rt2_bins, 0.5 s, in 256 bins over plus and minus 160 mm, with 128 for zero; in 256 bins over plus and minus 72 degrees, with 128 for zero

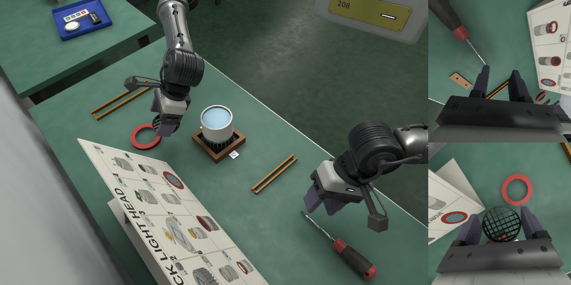R 645 -311 946, 38 -32 -87, -62 -78 2, 75. L 634 129 940, 38 -18 -91, 52 -77 38, 38. Base. Camera 940 120 1537, -43 -37 -82, -57 82 -7

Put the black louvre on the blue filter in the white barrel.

0 74 191 152 128 128 141 58 128 128 128 128 128 128 151 128 128 128
